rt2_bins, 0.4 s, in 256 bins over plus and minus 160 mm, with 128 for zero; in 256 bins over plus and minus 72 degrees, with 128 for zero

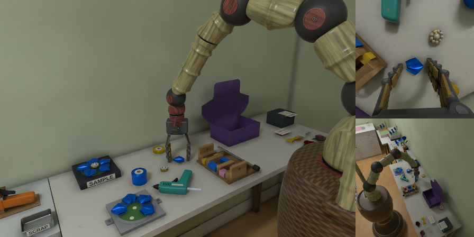R 641 160 21, -1 -1 -100, 63 78 -1, 68. Base. Camera -166 703 564, 78 -52 -35, -57 -82 -3

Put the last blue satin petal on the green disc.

0 128 128 127 128 128 128 184 128 128 128
